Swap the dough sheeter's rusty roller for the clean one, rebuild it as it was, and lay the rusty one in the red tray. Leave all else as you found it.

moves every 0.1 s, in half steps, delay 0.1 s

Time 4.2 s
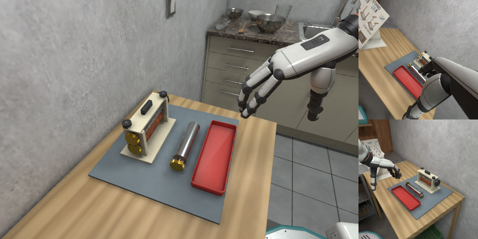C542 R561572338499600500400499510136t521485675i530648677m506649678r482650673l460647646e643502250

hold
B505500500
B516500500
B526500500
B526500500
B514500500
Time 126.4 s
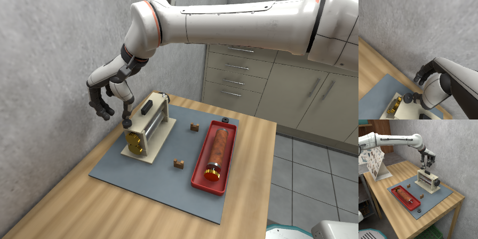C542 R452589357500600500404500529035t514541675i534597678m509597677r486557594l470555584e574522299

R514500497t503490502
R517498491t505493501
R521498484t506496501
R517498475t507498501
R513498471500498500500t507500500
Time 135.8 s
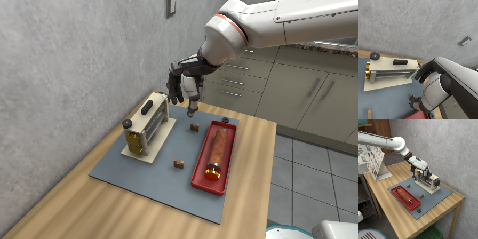C542 R505591370500600500448500585059t521526676i534607678m509607678r486557594l470555585e606503283

R571524532500472500500
R566522528500472500500
R568524530500472500500
R568524530500472500500
R568524530499470499500
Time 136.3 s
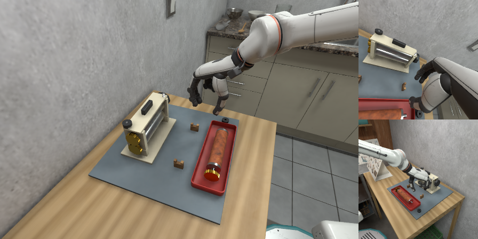C542 R524598379500600500425500567059t521526676i534607678m509607678r486557594l470555585e613502284

R569526531499468499500
R571528532500468500500
R566536528500472500500
R559550524499474499500
R537550515500482497500
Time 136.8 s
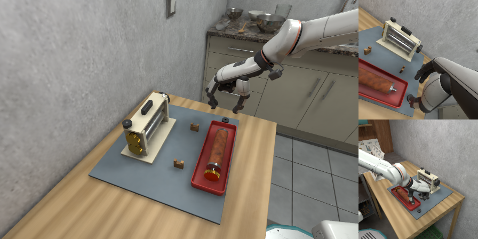C542 R543606388499600500409499542059t521526676i534607678m509607678r486557594l470555585e614503291

R517542508501492499500
R504524498
R501510499
hold
hold
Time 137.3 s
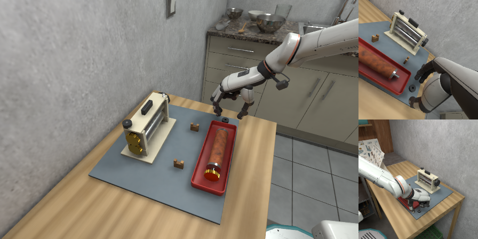C542 R548615390500600500406500535059t521526676i534607678m509607678r486557594l470555585e613505297

hold
hold
R500498497
hold
R500498497
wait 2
R497504500m500498499
R494510500t500504500i500496500m500494499
R494516500m500495500
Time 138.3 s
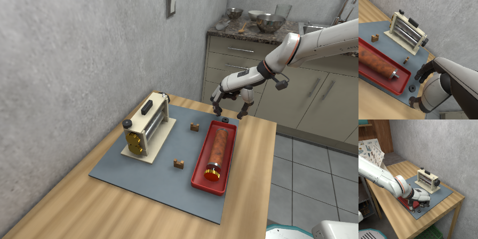C542 R548615390500600500406500535059t521526676i534607678m509606678r486557594l470555585e613505298

R496518499t500504500i500496500m500496500
R496520499t500503500i500496500m500496500
R496520499t500503500i500496500m500495500
R499516499t500503500i500496500
R501510499t500504500i500496500m500496500
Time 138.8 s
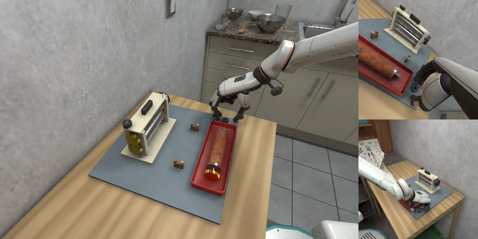C542 R546621391500600500406500535046t521532676i534600678m509598678r486557594l470555585e612507300

R501504499t500504500i500496500m500496500
R500500497500500500500t500504500i500496500m500496500
Rt500504500i500496500m500496500
Rt500504500i500496500m500496500
Rt500504500i500496500m500496500
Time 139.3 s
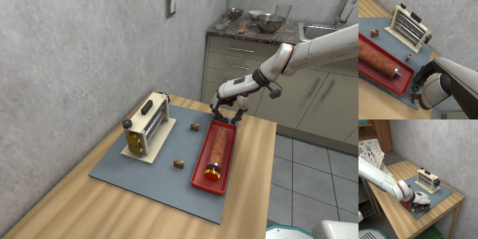C542 R546623391500600500406500535034t522538676i534594678m509591678r486557594l470555585e612507301

Rt500504500i500496500m500496500
Rt500504500i500496500m500495500
Rt499504500i500496500m500495500
Rt499501500i500496500m500495500
Rt500499500i500496500m500501500
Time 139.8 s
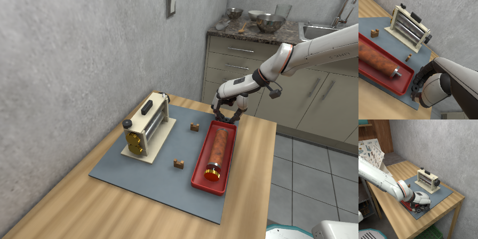C542 R546622391500600500406500535022t522543677i534587678m509585678r486557594l470555585e612507301

Ri499495500
Rt500502499i499500500m500499499
R501496499t500508498i499499499m500495499r500501499l500500499
R500480500t501510498i500498499r500500496l501500496
R497456500i500497499m499495498r500500496l501501496
